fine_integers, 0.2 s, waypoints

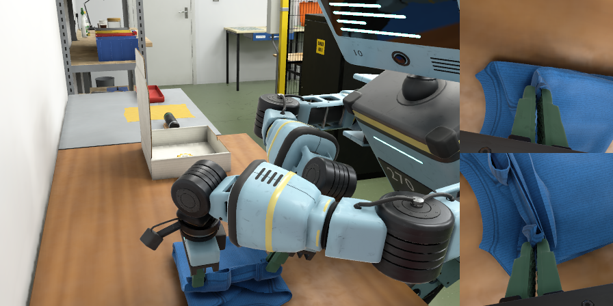R 499 99 64, 36 -25 -90, -10 -97 23, 4. L 646 100 62, 0 -24 -97, -1 -97 24, 5. Base. Camera 778 772 561, -26 -90 -35, -96 28 0
49913,9929,6445,28365,-799,5492,446,64570,10035,6210,29022,-83,-37,458,0,0,0

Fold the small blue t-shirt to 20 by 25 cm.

49923,10380,4948,28176,-878,5429,318,64522,10427,4688,28758,-90,-13,136,-1,0,1
